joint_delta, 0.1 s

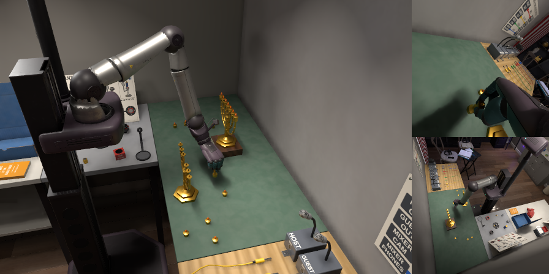R joints -24 75 -13 97 94 -24 -14, 514 -3 85, 0 0 -100, 50 -87 0, 0, tips 14 36 124, 16 54 125, 7 45 63, -10 42 56, -22 41 51. Torso joints 883. Base. Camera 205 -1036 1024, 20 79 -58, 97 -24 0

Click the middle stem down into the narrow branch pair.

R485459483546459511517501t502516494i503483493m500500500r500500500l501499501
